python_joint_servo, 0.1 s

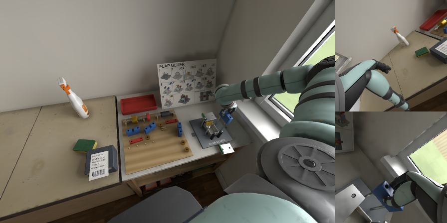R joints 76 93 -109 106 85 -86 164, 356 -554 856, -4 0 -100, -11 -99 1, 15, tips 12 25 104, 17 53 105, 2 52 106. L joints 36 136 -51 141 81 -25 59, 338 394 1030, -1 0 -100, -100 0 1, 81, tips 13 10 103, 18 -89 104, 3 -90 105. Torso joints 262. Base. Head -27 44. Camera 119 -38 1385, 56 -33 -76, -46 -89 5
right.servo_j([1.325, 1.625, -1.904, 1.843, 1.481, -1.503, 2.856])
right.gripper.move(0.015)
right.move_thumb(0.012, 0.025, 0.104)
right.move_index(0.017, 0.053, 0.105)
right.move_middle(0.002, 0.052, 0.106)
left.servo_j([0.630, 2.378, -0.899, 2.453, 1.421, -0.435, 1.028])
left.gripper.move(0.081)
left.move_thumb(0.013, 0.010, 0.103)
left.move_index(0.018, -0.089, 0.104)
left.move_middle(0.003, -0.090, 0.105)
torso.move(0.262)
base.move(0.000, 0.000, 0.000)
head.move(-0.477, 0.771)

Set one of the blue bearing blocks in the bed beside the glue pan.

right.servo_j([1.310, 1.609, -1.905, 1.829, 1.470, -1.489, 2.861])
right.gripper.move(0.000)
right.move_thumb(0.012, 0.042, 0.098)
right.move_index(0.017, 0.042, 0.101)
right.move_middle(0.003, 0.042, 0.101)
left.servo_j([0.629, 2.377, -0.898, 2.453, 1.421, -0.435, 1.028])
